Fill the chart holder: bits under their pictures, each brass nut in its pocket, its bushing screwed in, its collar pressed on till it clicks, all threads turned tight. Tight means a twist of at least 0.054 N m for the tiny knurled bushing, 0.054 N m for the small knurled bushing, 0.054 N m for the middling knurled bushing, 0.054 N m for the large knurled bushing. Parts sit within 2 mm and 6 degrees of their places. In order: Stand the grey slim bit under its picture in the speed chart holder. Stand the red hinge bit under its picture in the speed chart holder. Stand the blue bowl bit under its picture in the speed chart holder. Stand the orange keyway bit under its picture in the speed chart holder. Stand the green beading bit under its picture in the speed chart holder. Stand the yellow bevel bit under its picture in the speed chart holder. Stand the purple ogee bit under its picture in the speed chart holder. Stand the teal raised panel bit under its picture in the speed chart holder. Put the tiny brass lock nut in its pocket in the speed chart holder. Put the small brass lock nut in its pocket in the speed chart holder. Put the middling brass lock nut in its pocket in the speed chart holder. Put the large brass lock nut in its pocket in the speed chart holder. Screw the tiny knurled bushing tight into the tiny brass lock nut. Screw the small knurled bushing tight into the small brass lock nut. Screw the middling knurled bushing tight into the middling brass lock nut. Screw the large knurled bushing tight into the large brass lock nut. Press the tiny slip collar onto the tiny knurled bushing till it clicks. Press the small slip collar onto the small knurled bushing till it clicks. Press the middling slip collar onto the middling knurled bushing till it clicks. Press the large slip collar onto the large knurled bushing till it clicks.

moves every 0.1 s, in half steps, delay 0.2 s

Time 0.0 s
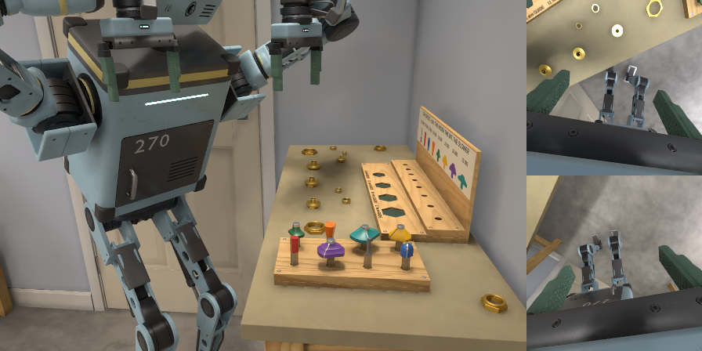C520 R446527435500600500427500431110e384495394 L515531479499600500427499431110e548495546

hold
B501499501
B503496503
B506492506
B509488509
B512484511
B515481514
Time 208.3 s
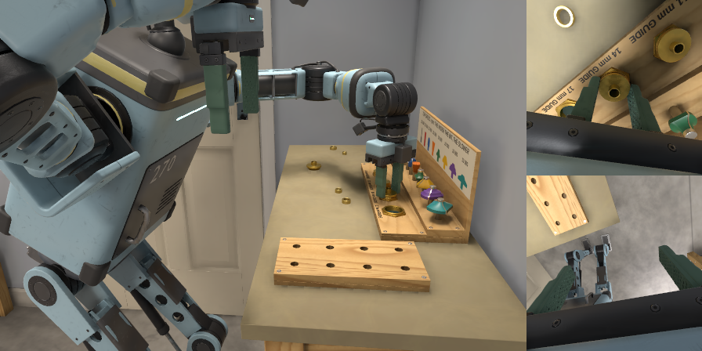C520 R491527375500600500475500403110e446507322 L567593470500600499586501551037e535537541

L500502500500500500510
L500502500500500500506
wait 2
L500498500500492500500
L500498500500454500500e500494500
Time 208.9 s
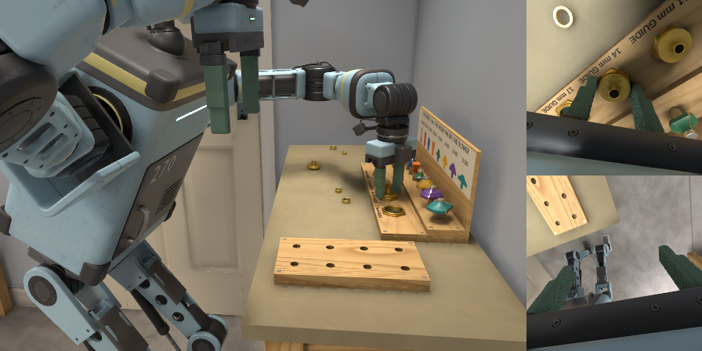C520 R491527375500600500475500403110e446507322 L567593470500600499586501551043e535537541

L500500500500412500500
L500500500500392500500
L500500500500388500500e500496500
L500500500500388500500
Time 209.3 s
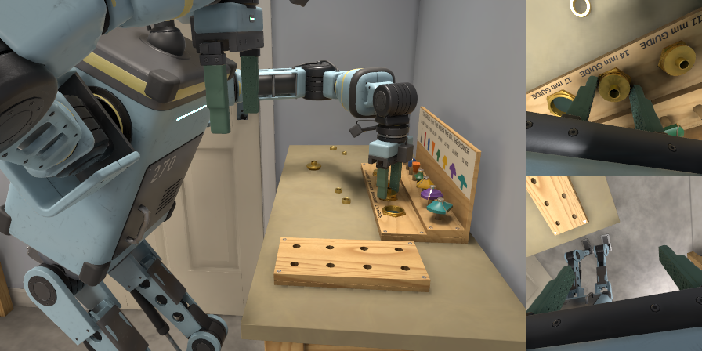C520 R491527375500600500475500403110e446507322 L567593471500600499572501570043e535536541

L502498499500390500500
L500500500500388500500e500498500
L500500500500388500500
L500500500500388500500
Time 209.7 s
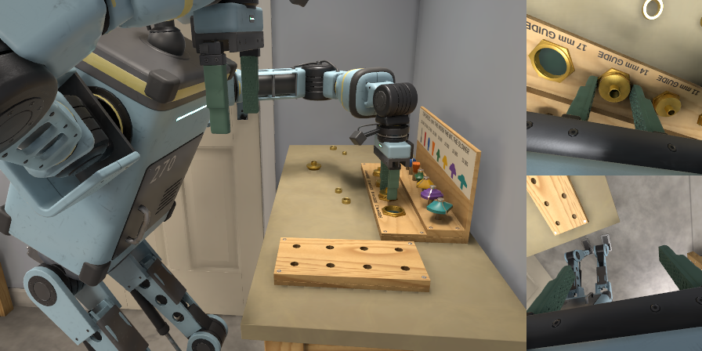C520 R491527375500600500475500403110e446507322 L567593470499600499487501599043e535537541

L500500500500388500500e500498500
L500500500500388500500
L500498500500388500500
L500500500500388500500e500498500
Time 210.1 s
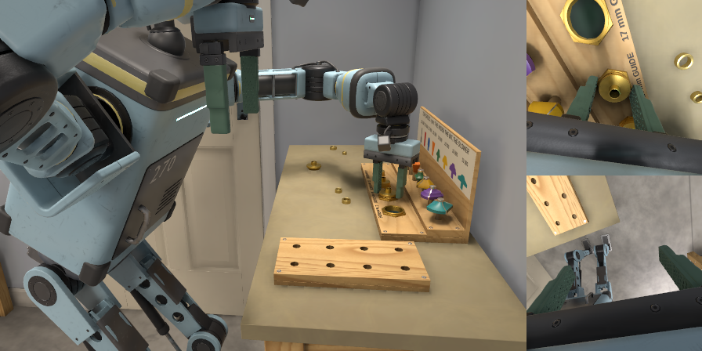C520 R491527375500600500475500403110e446507322 L567593470499600499418500557043e535536541

L500500500500388500500
L500500500500388500500
L500500500500388500500e500496500
L500500500500388500500
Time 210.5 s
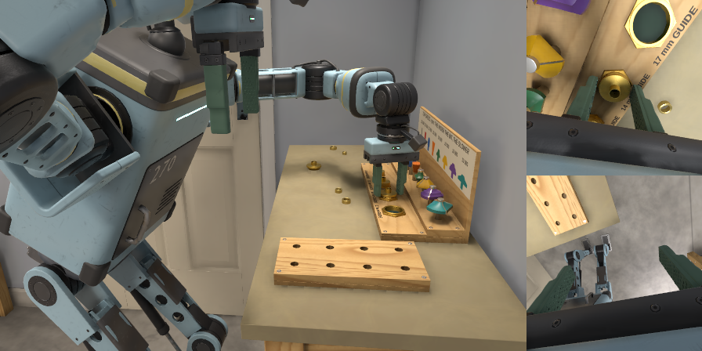C520 R491527375500600500475500403110e446507322 L567593470500600499403499478043e535536541

L500498500500388500500
L500500500500390500500e500498500
L500500500500388500500
L500500500500388500500
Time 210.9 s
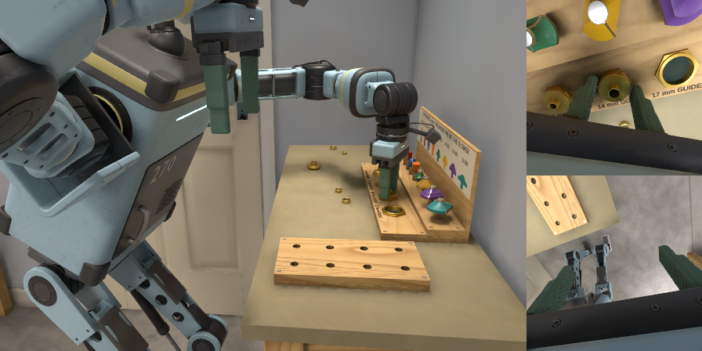C520 R491527375500600500475500403110e446507322 L567593470500600499442499418043e535536541

L500500500500388500500e500498497
L500500500500388500500
L500498500499388498500
L500502500500388500500e500498500
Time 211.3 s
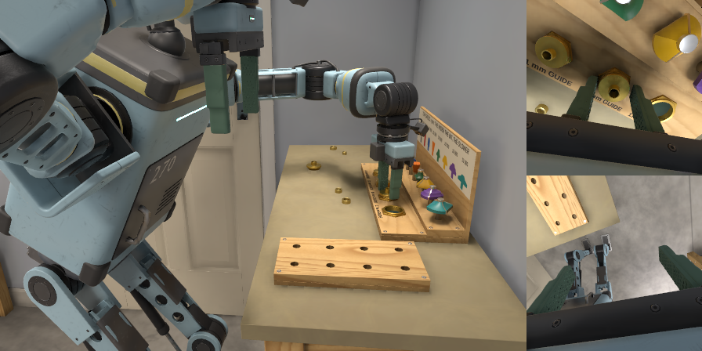C520 R491527375500600500475500403110e446507322 L567593470499600499531500405043e535536541

L500500500500388500500
L500498500500388500500
L500500500500396500500e500498503
L500500500500434500500
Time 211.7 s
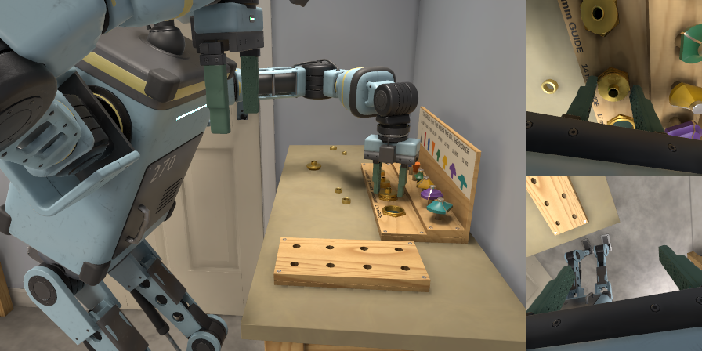C520 R491527375500600500475500403110e446507322 L567593470499600499586500449043e535535540

hold
hold
L500500500500500500500
L500500500500500500491
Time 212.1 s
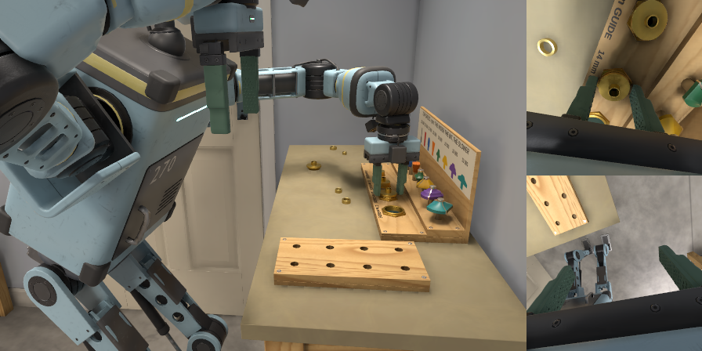C520 R491527375500600500475500403110e446507322 L567592470499600499600501508043e535535541

hold
hold
L500500500500500500494
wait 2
L500500500500524500500
L500500500500568500500
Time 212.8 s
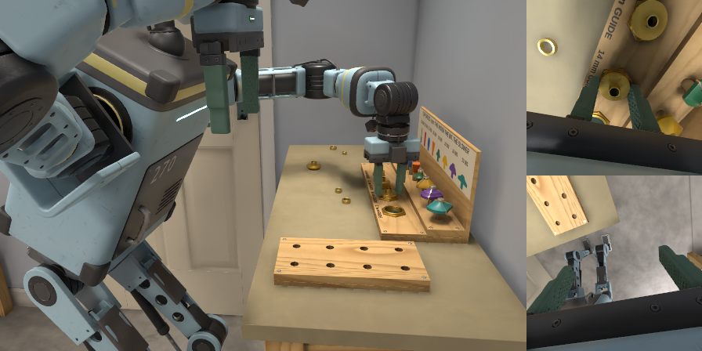C520 R491527375500600500475500403110e446507322 L567592470499600499600501508038e535535541

L500500500500600500500
L500502500500612500500e498498504
L500502500500612500500
L500502500500612500500
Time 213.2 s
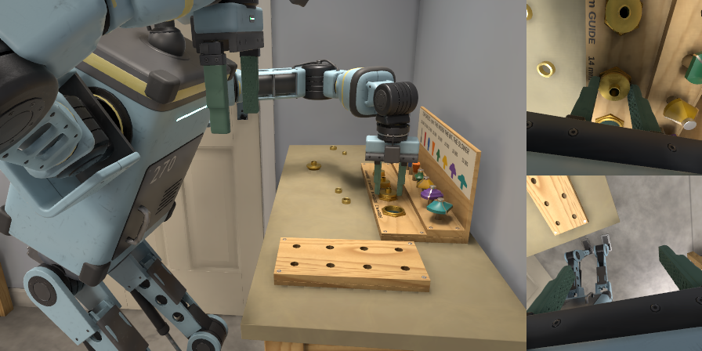C520 R491527375500600500475500403110e446507322 L567592470499600499594500466038e535536541

L502502499500612500500e500500500
L502502499500612500500
L502502499500612500500
L502502499500612500500e500498500
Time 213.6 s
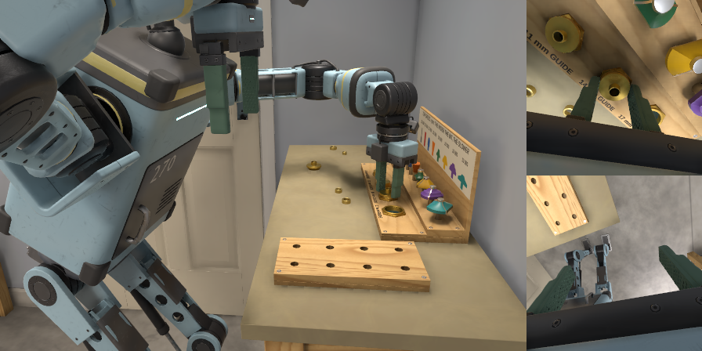C520 R491527375500600500475500403110e446507322 L567592471500600499538499407038e535536541

L502502499500612500500
L502502499500612500500
L502502499500612500500
L502502499500612500500e500498500
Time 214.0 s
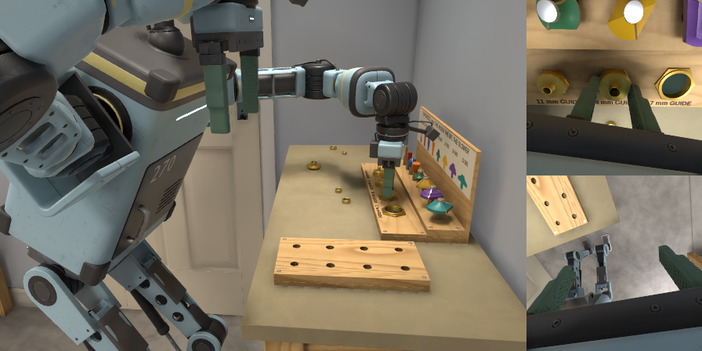C520 R491527375500600500475500403110e446507322 L567592471500600499457499410038e535536541

L500502497500612500500
L500502497500612500500
L500502497500612500500e500498500
L500502497500612500500
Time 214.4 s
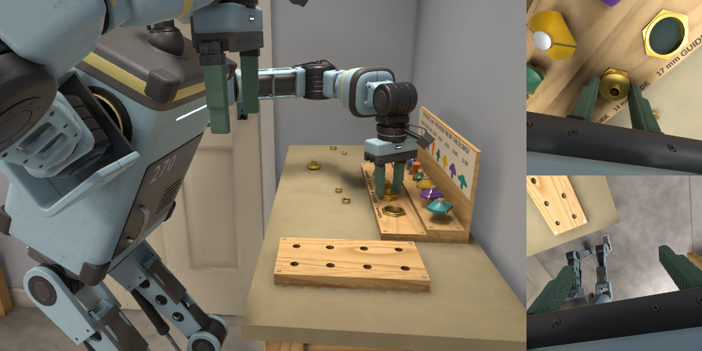C520 R491527375500600500475500403110e446507322 L567592471500600499404499471038e535536541

L500502497500612500500
L499502498500612500500
L499502498500612500500e500498500
L499502498501614502500
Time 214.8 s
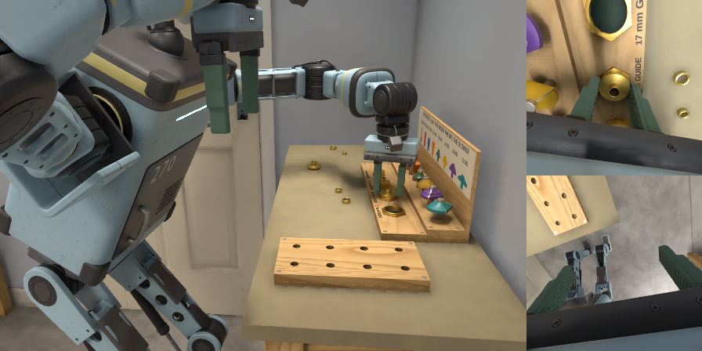C520 R491527375500600500475500403110e446507322 L567592471500600499414500551038e535536541

L499502498501614502500
L499502498501612502500e500500497
L499502498498612501500
L499502498498612501500
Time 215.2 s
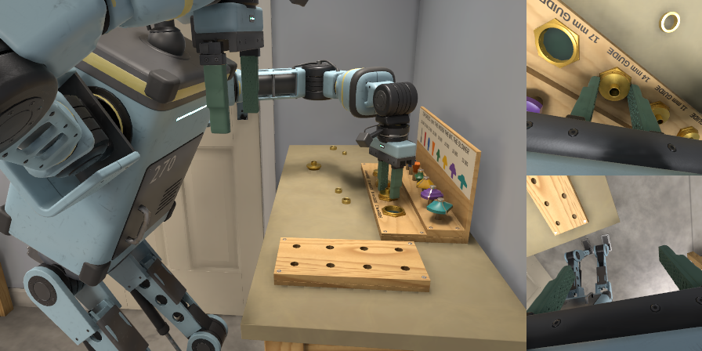C520 R491527375500600500475500403110e446507322 L567593471500600499470501595038e535536541

L500502500500612500500e500498500
L500502500500612500500
L500502500500588500500
L500502500500542500500
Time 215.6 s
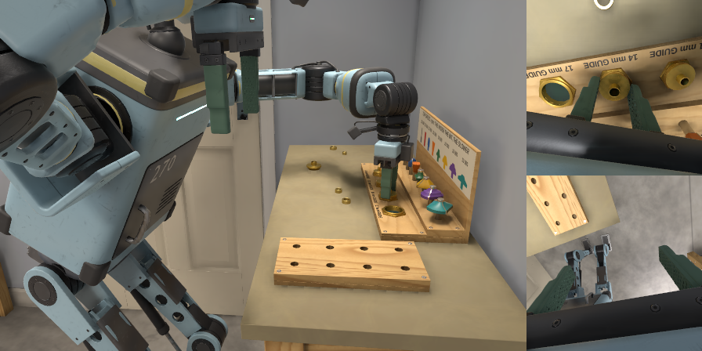C520 R491527375500600500475500403110e446507322 L567593470500600499559501581038e535536541

hold
hold
L500502500500500500510
L500502500500500500506
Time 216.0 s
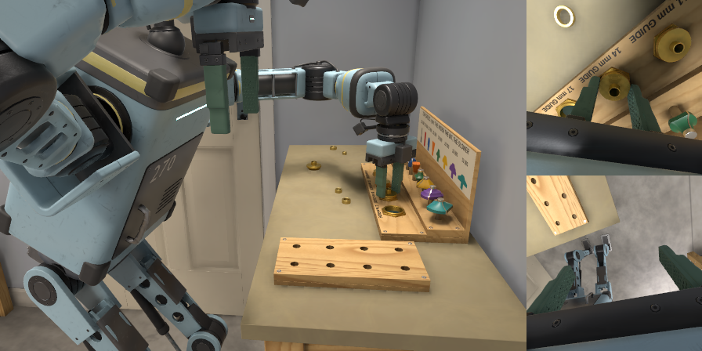C520 R491527375500600500475500403110e446507322 L567593470499600499586501551038e535536541

L500500500502494499500
L500500500502456499500
L500500500500414500500e500496500
L500500500500396500500
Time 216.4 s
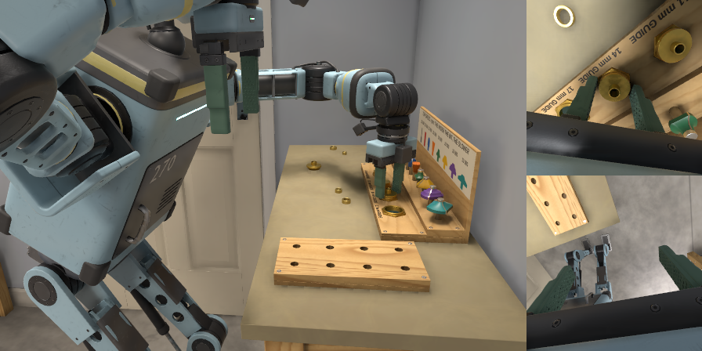C520 R491527375500600500475500403110e446507322 L567593470500600499585501553044e535537541

L501498502500392500500
L500500500500392500500e500498500
L500500500500390500500
L500498500500392500500
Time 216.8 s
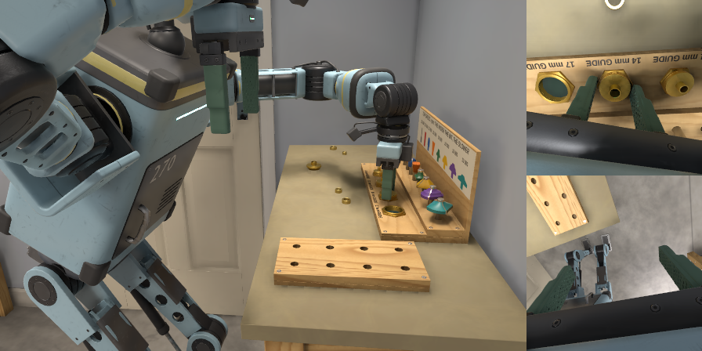C520 R491527375500600500475500403110e446507322 L567593470499600499531501595044e535537541

L500500500500392500500e500498500
L500500500500392500500
L500500500500392500500
L500500500500392500500e500498500
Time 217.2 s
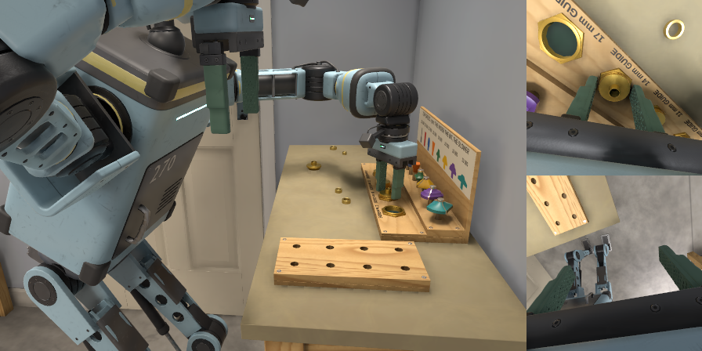C520 R491527375500600500475500403110e446507322 L567593470499600499461501592044e535536541

L500500500502392499500
L500500500502390499500
L500500500500392500500e500498500
L500500500500392500500
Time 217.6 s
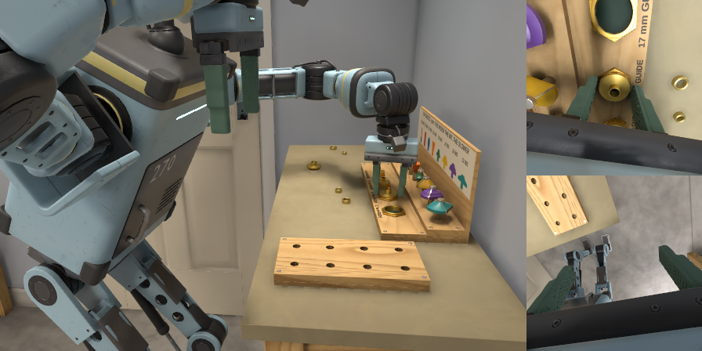C520 R491527375500600500475500403110e446507322 L567593470500600499404500526044e535536541

L500500500500392500500
L500500500500392500500e500498500
L500500500500392500500
L500500500499392498500
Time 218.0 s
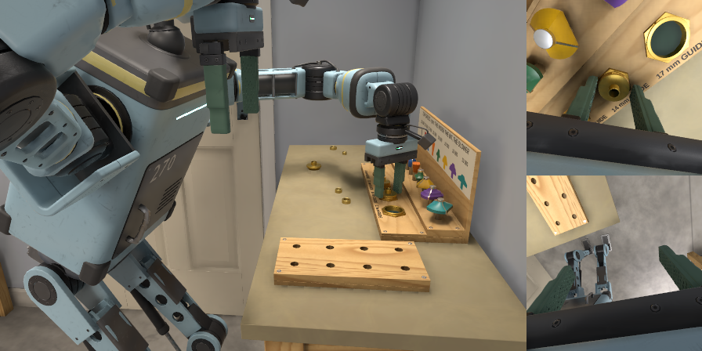C520 R491527375500600500475500403110e446507322 L567593470499600499414499448044e535536541

L500500500500392500500e500498503
L500500500500392500500
L500500500500392500500
L500498500500392500500e500496500
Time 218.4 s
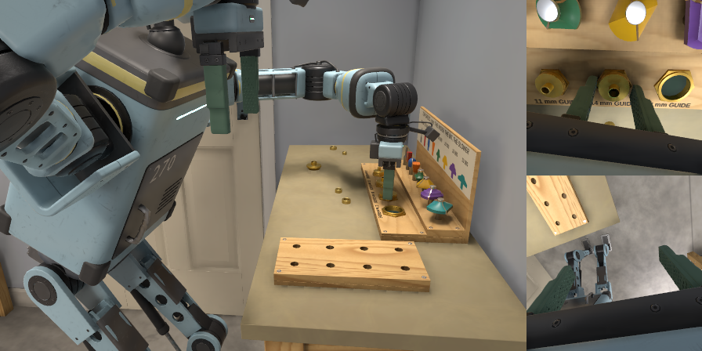C520 R491527375500600500475500403110e446507322 L567593471499600499478499402044e535536541

L500500500500390500500
L500500500500392500500
L500502500500392500500e500498500
L500498500499392498500
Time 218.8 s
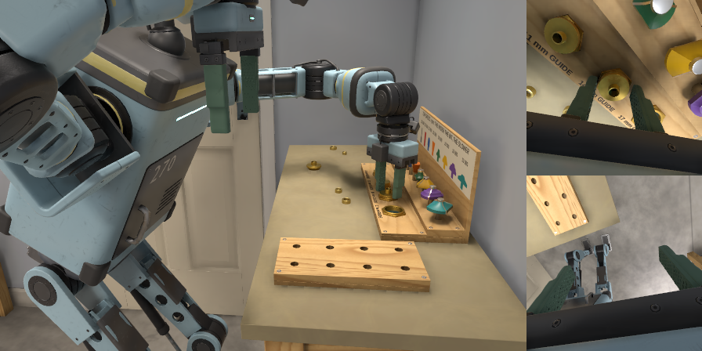C520 R491527375500600500475500403110e446507322 L567593471499600499547500411044e535536541

L500498500500398500500
L500500500500436500500
L502500499500478500500
L500500500
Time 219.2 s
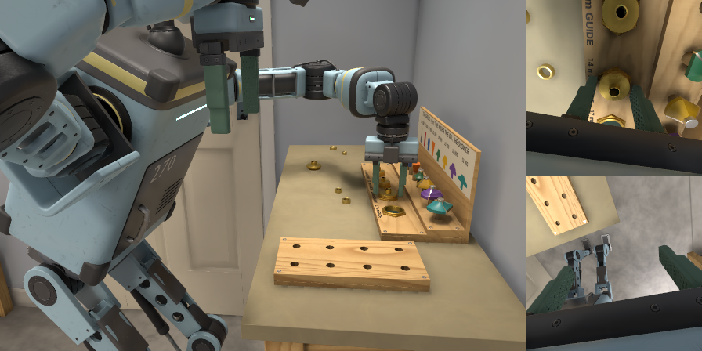C520 R491527375500600500475500403110e446507322 L567593471499600499598501481044e535536541

L500500500500500500500
L500500500500500500490
hold
hold
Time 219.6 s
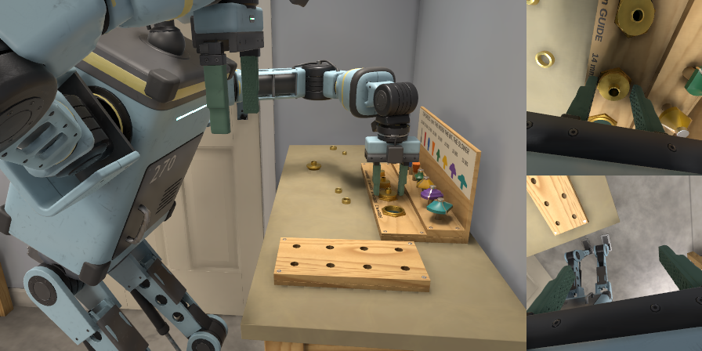C520 R491527375500600500475500403110e446507322 L567593470499600499600501491044e535536541

hold
L500500500500508500494
L500500500500542500500e500494500
L500500500500578500500
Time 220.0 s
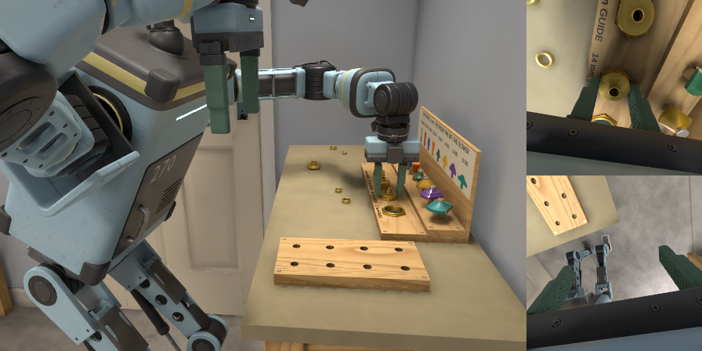C520 R491527375500600500475500403110e446507322 L567593470499600499599501490037e535536541

L500500500500596500500
L500500500500600500500
L500502500500600500500e500496500
L500502500500602500500
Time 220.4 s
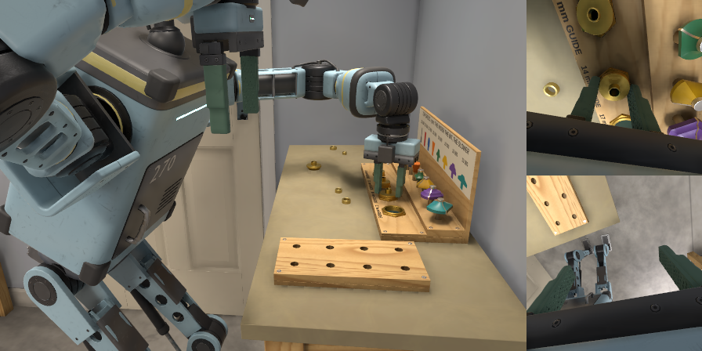C520 R491527375500600500475500403110e446507322 L567593470499600499578500438037e535536541

L500502500500602500500
L500502500500602500500
L500502500500600500500e500498500
L500502500500600500500
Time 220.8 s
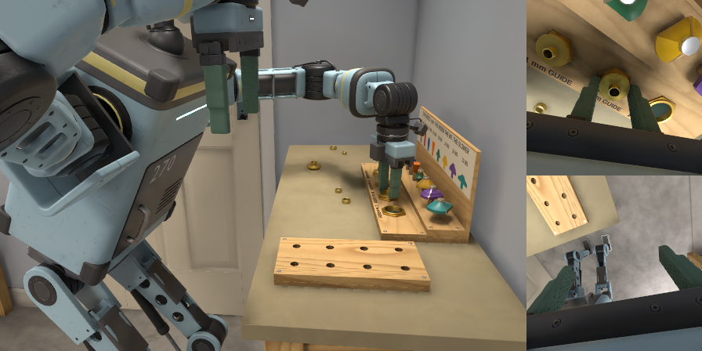C520 R491527375500600500475500403110e446507322 L567593471499600499514499401037e535536541

L500502500500600500500
L500502500500600500500
L500502500500602500500e502496496
L500502500500602500500
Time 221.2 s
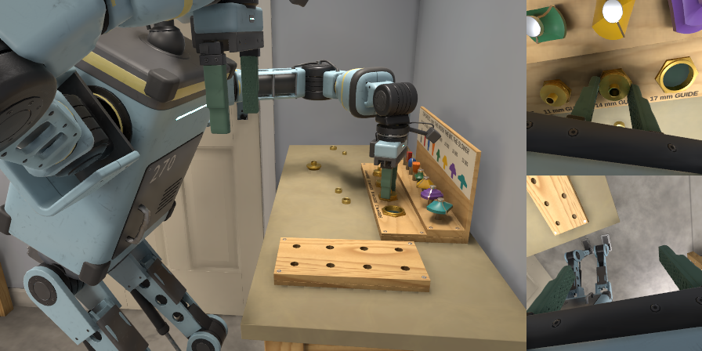C520 R491527375500600500475500403110e446507322 L567593471500600499451499413037e535536541

L500502500500602500500
L500502500500600500500
L500502500500600500500e500498500
L500502500500598500500
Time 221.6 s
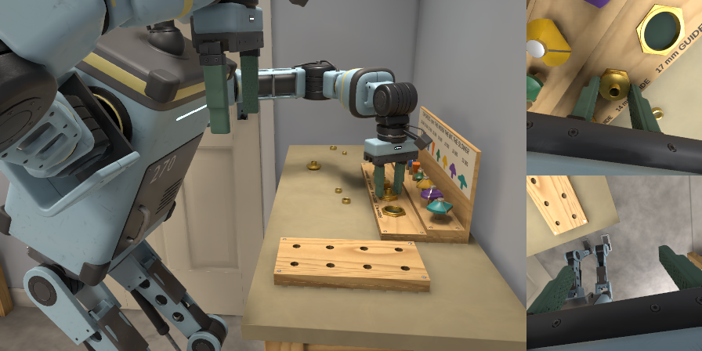C520 R491527375500600500475500403110e446507322 L567593471499600499402499479037e535536541

L499502498500586500500
L499502498500574500500
L499502498500568500500
L499502498500566500500e500496500
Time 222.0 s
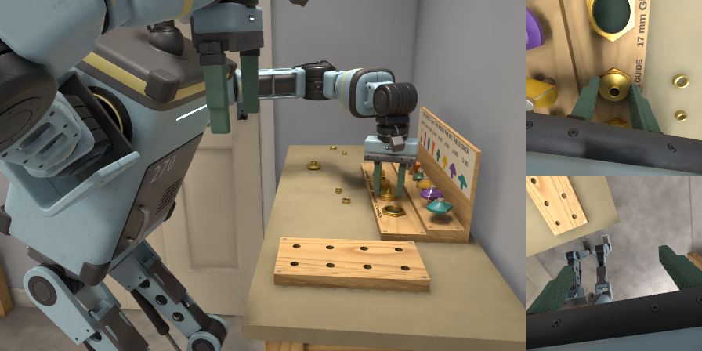C520 R491527375500600500475500403110e446507322 L567593471500600499410500544037e535536541

L500502500500566500500
L500500500500568500504
L502500499500568500500
L502500499500568500500
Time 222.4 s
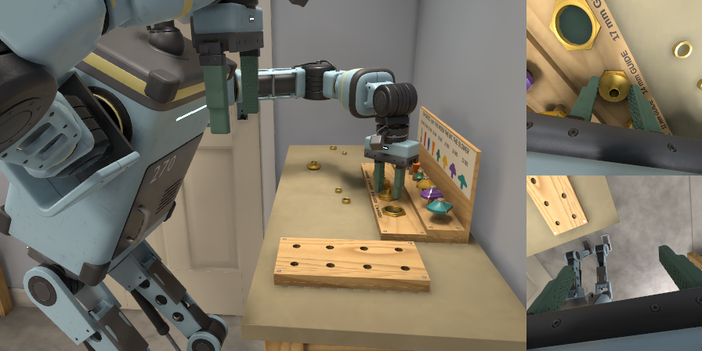C520 R491527375500600500475500403110e446507322 L567593470499600499437501577039e535536541

L502500499500568500500e500496497
L502500499500562500500
L500500500500540500500
hold
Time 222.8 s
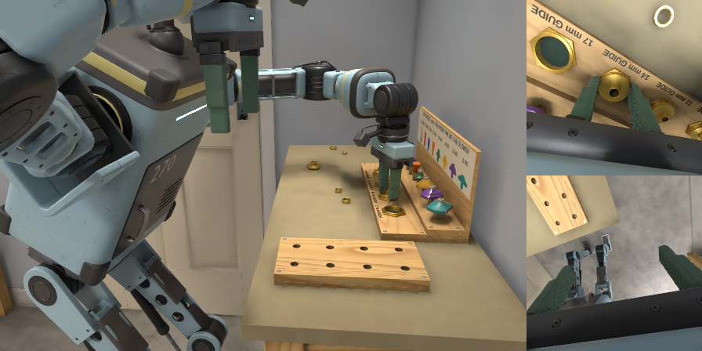C520 R491527375500600500475500403110e446507322 L567593471499600499481501598038e535536541

hold
hold
L502500499500502500510
L502500499500502500509
hold
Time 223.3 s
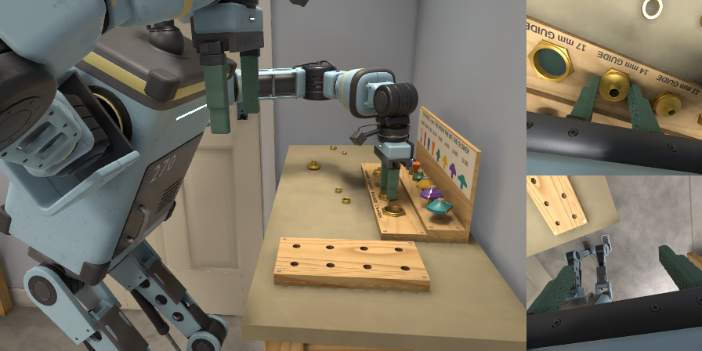C520 R491527375500600500475500403110e446507322 L567593471499600499498501600038e535536541

hold
L497490502
L496470505500498500500
L489462523499488498500
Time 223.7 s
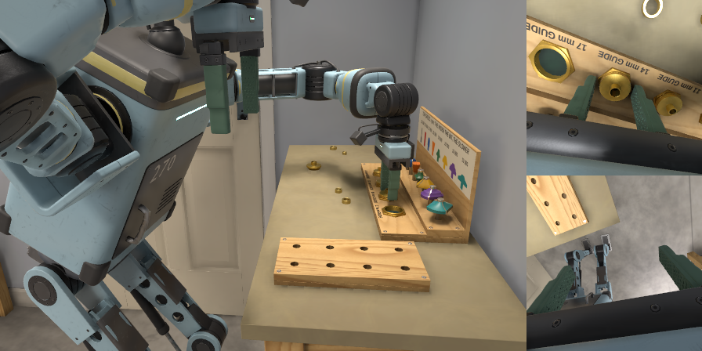C520 R491527375500600500475500403110e446507322 L567593470499600499499501600047e535536540

L475474550499476498500
L462488571500468500500
L462494577501466502500e469492574
L462496577501466502510e463492576
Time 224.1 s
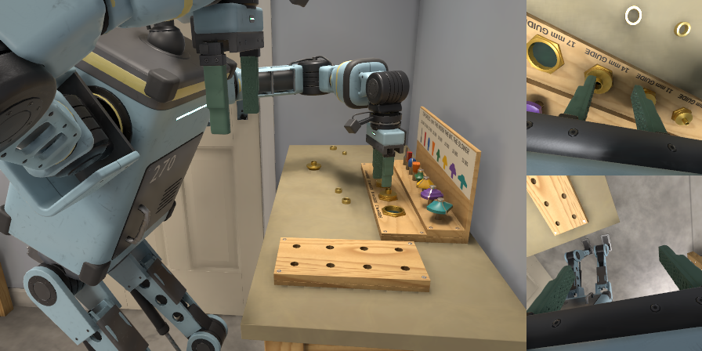C520 R491527375500600500475500403110e446507322 L563587478500600499487501599047e533534547

L460496575500466500500e457496578
L460496575500466500500
L460498578501466502500
L462498577501466502500
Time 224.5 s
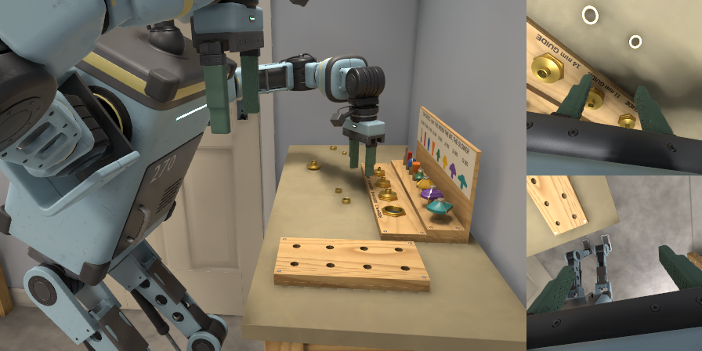C520 R491527375500600500475500403110e446507322 L556586492500600499465501594057e526533563

L460500575501466502500
L460500575498466501500
L459500576498466501500
L460500575501466502500
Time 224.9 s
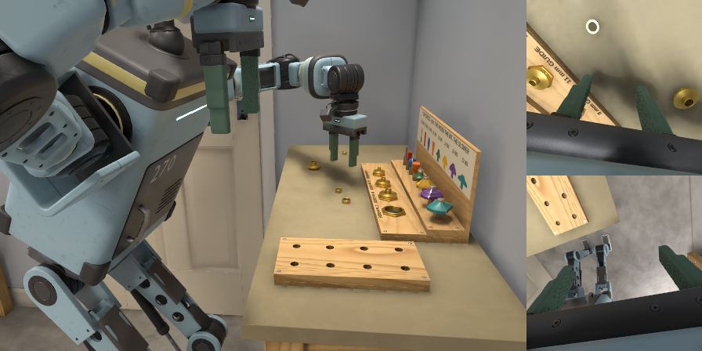C520 R491527375500600500475500403110e446507322 L546585511500600499439501580057e514533578

L460498575501466502500
L460498575500466500500
L462500577500466500500
L469508564500472500500
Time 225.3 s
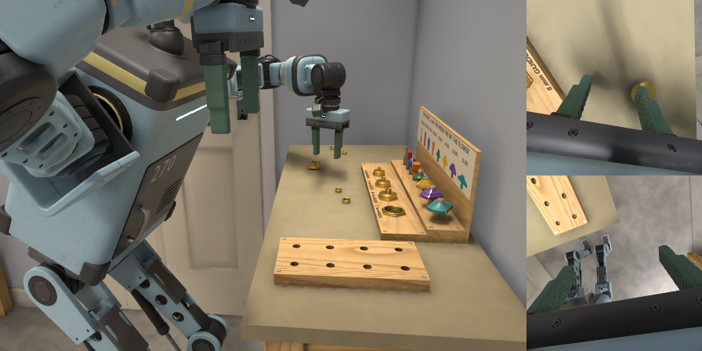C520 R491527375500600500475500403110e446507322 L539585525500600499423500564057e498534591

L480518541501482502500
L490520520501490502500
hold
hold
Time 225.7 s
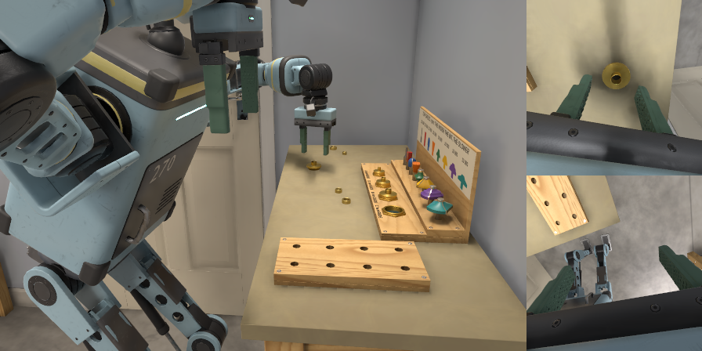C520 R491527375500600500475500403110e446507322 L532587538500600499412501547057e483535598

L500500500
hold
L500504500500494500500
L500512500500482500500
L499522498500476500500
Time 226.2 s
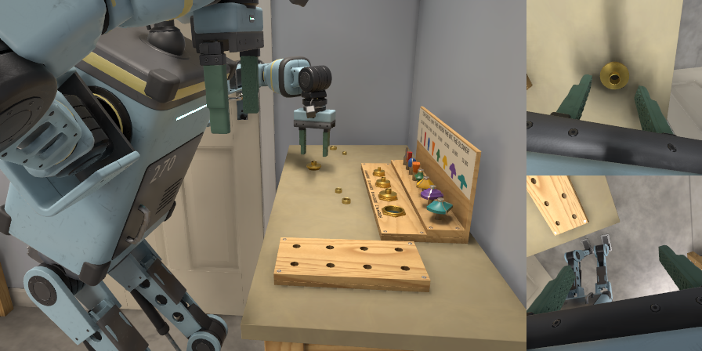C520 R491527375500600500475500403110e446507322 L532588539500600499411500545057e482535598

L499532498500478500500
L500534500500486500500
L500532500500494500500
L500524500
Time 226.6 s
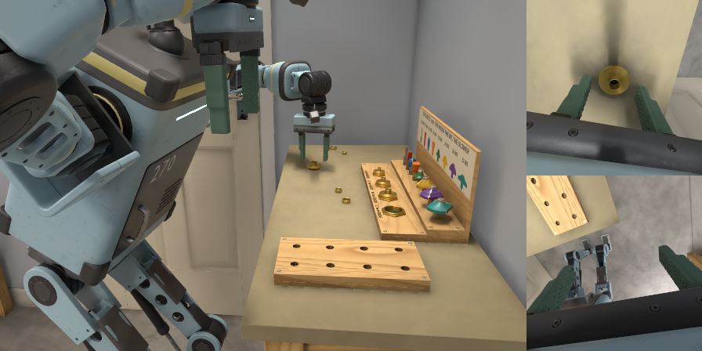C520 R491527375500600500475500403110e446507322 L532593539500600499405500532057e483536598

L500512500
hold
hold
L500500500500500500460
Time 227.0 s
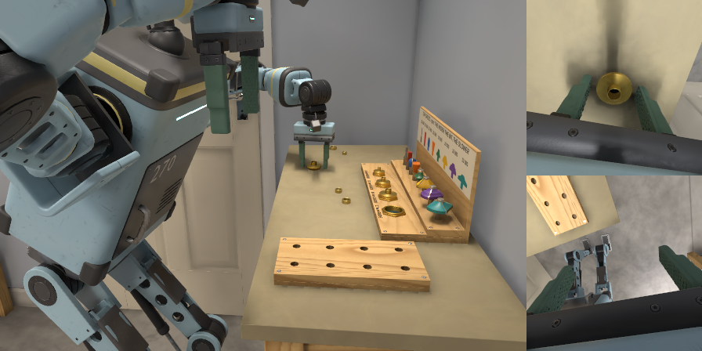C520 R491527375500600500475500403110e446507322 L532598539500600499404500529057e483536598

L500500500500500500460
L500500500500500500460
L500500500500500500490
L500500500500500500490
